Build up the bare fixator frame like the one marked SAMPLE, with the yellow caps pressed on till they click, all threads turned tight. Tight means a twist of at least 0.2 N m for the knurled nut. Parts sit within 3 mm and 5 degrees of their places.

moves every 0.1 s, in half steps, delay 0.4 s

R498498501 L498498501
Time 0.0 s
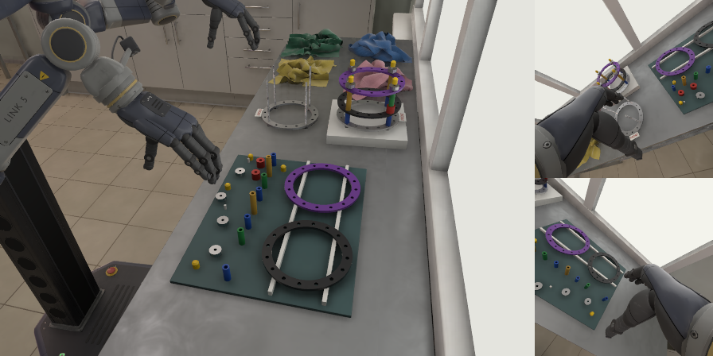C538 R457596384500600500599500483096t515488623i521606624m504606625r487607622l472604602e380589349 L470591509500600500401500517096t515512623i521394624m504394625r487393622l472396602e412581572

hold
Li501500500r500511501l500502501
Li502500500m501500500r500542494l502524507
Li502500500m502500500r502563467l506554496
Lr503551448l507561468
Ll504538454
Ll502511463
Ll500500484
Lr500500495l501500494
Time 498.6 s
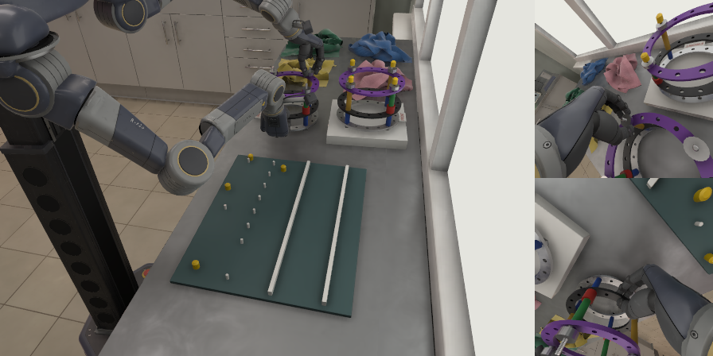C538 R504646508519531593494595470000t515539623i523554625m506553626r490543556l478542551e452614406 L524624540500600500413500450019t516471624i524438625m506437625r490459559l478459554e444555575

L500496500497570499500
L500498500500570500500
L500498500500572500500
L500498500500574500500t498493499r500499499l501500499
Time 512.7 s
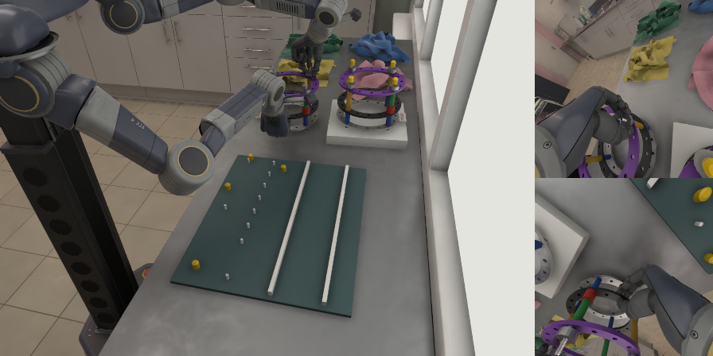C538 R504646508519531593494595470000t515539623i523554625m506552626r490543556l478542551e452614406 L524624541500600500546500411021t515473624i524439626m506436625r490460566l478461560e468562549

L496496500500600500500t500496499r500500497l500500498
L496496500502604499500i500503499m500502499l500500498e449468565
L497498499500604500500t499494499m500501500r500499498l500499498e444470563
L497498499500604500500
L497498499500606500500t499493499r500499498l500499499
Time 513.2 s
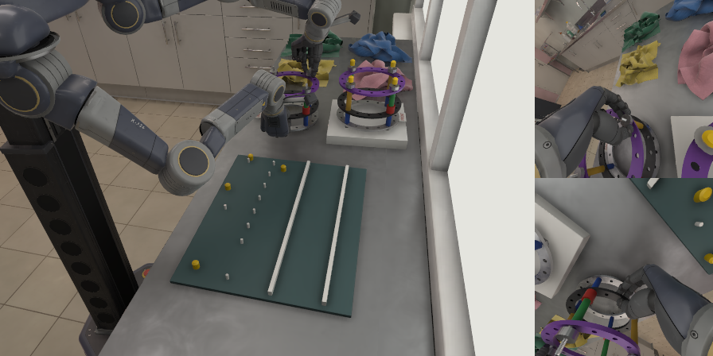C538 R504646508519531593494595470000t515539623i523554625m506552626r490543556l478542551e452614406 L525624540500600500521500402019t515471624i524438625m506436625r490460563l479460556e465560554

L497498499500606500500i499503499m500502499r500499498e420522568
L498498501499598498500l500500499
L498498501499586498500t498494498
L498498501500580500500e452520529
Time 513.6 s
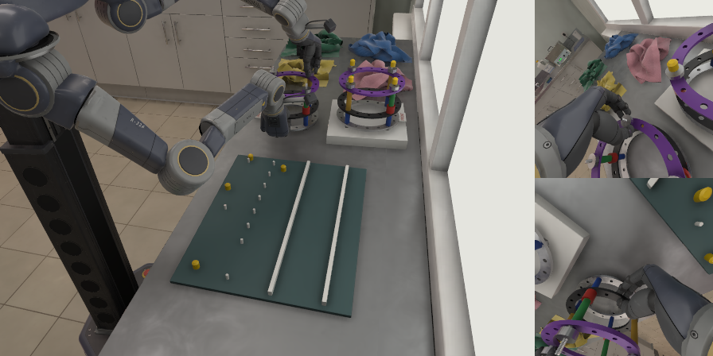C538 R504646508519531593494595470000t515539623i523554625m506552626r490543556l478542551e452613406 L525624540500600500445500417019t516472624i524439625m506437625r490459560l479460554e452553568

L500498500500576500500
L500498500499572498500
L501498502497570499500
L501498502498570501500
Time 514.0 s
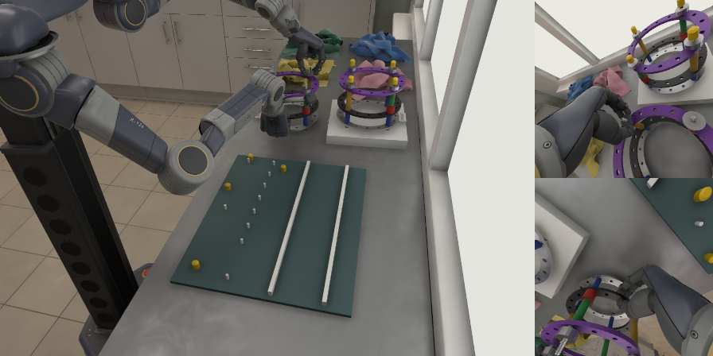C538 R504646508519531593494595470000t515539623i523554625m506552626r490543556l478542551e452613406 L524624540500600501403500476019t516471624i524438625m506436625r490458558l478459553e436558581

L501498502500570500500
L500498500498574501500
L500498500498584501500
L500498500500594500500
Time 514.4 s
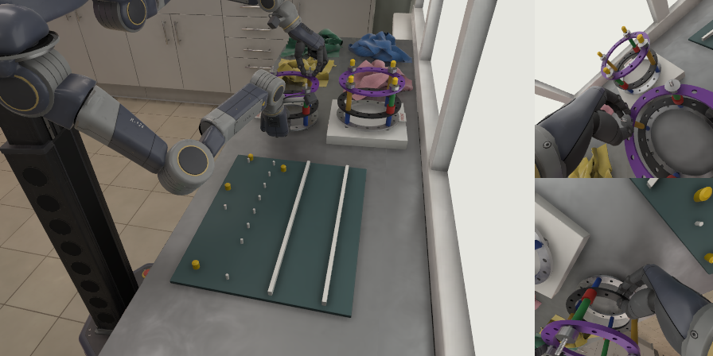C538 R504646508519531593494595470000t515539623i523554625m506552626r490543556l478542551e452613406 L524624540500600501405500532019t516472624i524438625m506437625r490458558l478459553e430565584

L499498498501600502500e587502444
L498498496499602503500
L499498498499600503500
L497500497501594502500t497495499i499506499
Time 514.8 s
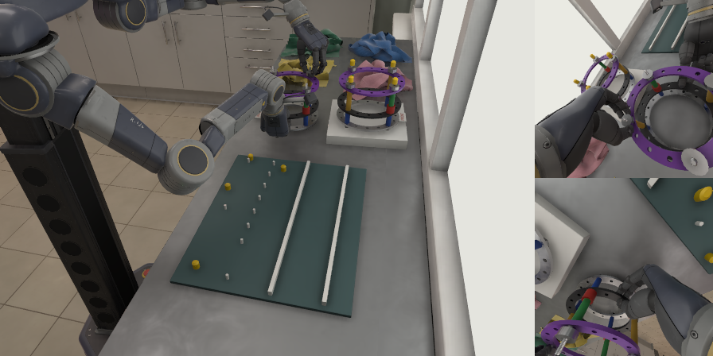C538 R504646508519531593494595470000t515539623i523554625m506552626r490543556l478542551e452613406 L524624540501600501438500579019t516471624i524438625m506437625r490458558l478459553e436576581

L494498496501564502500
L492496497499528503500t499497500i499506499
Lt499495499i499506498
Li499507498m500500501
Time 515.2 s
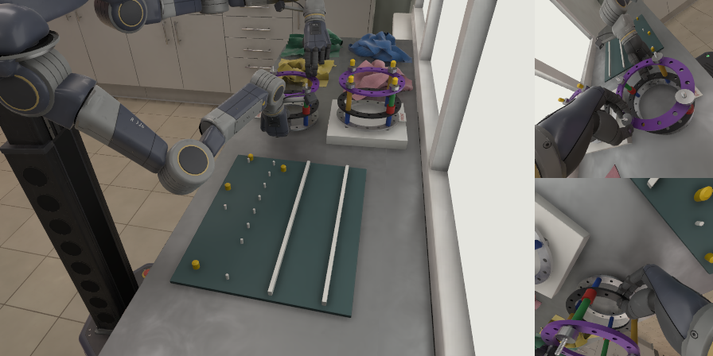C538 R504646508519531593494595470000t515539623i523554625m506552626r490543556l478542551e452613406 L525624541501600500509499600019t516471624i524436626m506437625r490458558l478459553e455575567

Lt500495499
Li499506499
L497498497t500498499i500503499m500500499
L497498497502498499500t500501500i500499500m500500499
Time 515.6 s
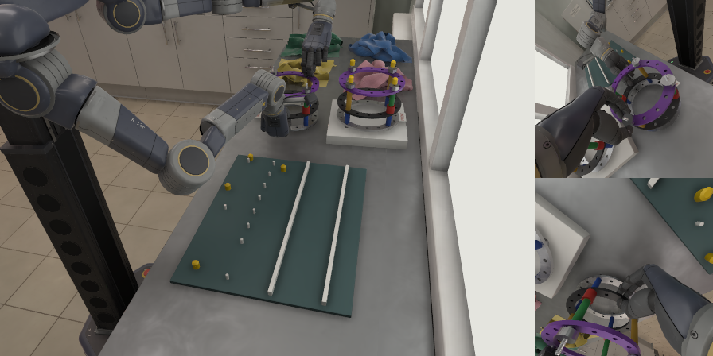C538 R504646508519531593494595470000t515539623i523553625m506552626r490543556l478542551e452613406 L525624540501600500538500592019t514471624i524436626m506438624r490458558l478459553e463573557

L497496497502494499500t500502500i500498500m500498500
L495492498500490500500t500503500i500497500m500497500
L495486498498482501500t500505500i500497500m500496500e484494518
L497484497500470500500t500506500i500494499m500494500r500500502l500500502e472494531
L497488497500444500500m500494500l500501504e452508555
